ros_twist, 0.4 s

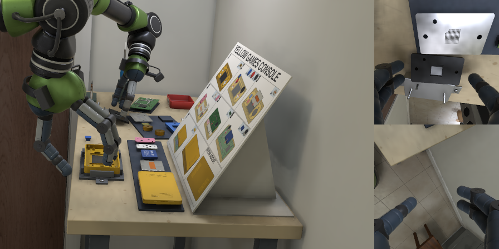R 455 -121 134, 44 10 -89, 90 -3 44, 59, tips 0 -38 145, 12 38 147, -12 38 147. L 284 606 34, -25 -9 -96, 42 -91 -2, 96, tips 0 57 145, 12 -56 147, -12 -56 147. Base. Camera 761 -966 443, -17 95 -26, 97 20 9

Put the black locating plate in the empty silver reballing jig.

right_twist: {linear: {x: 0.000, y: 0.000, z: 0.000}, angular: {x: 0.00, y: 0.00, z: 0.00}}
right_gripper: {position: 0.059}
right_thumb: {thumb_x: 0.000, thumb_y: 0.000, thumb_z: 0.000}
right_index: {index_x: 0.000, index_y: 0.000, index_z: 0.000}
right_middle: {middle_x: 0.000, middle_y: 0.000, middle_z: 0.000}
left_twist: {linear: {x: -0.006, y: -0.002, z: -0.027}, angular: {x: 0.00, y: 0.00, z: 0.00}}
left_gripper: {position: 0.096}
left_thumb: {thumb_x: 0.000, thumb_y: 0.000, thumb_z: 0.000}
left_index: {index_x: 0.000, index_y: 0.000, index_z: 0.000}
left_middle: {middle_x: 0.000, middle_y: 0.000, middle_z: 0.000}
cmd_vel: {linear: {x: 0.000, y: 0.000}, angular: {z: 0.000}}
